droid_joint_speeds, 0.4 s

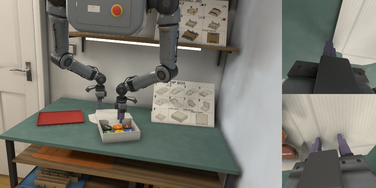R joints 13 10 -59 69 -37 -62 -24, 293 -20 14, 0 0 -100, 90 44 0, 50. L joints 14 11 -27 61 -38 -64 -4, 430 167 31, 0 0 -100, -90 -44 0, 0. Torso joints 675. Base. Camera -992 -278 603, 95 10 -30, 13 -99 8

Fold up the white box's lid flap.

[0.00, 0.00, 0.00, 0.00, 0.00, 0.00, 0.00, 0.47, 0.04, -0.01, -0.10, -0.17, 0.13, 0.13, -0.06, 0.99, 0.000, 0.000, 0.000, 0.000]
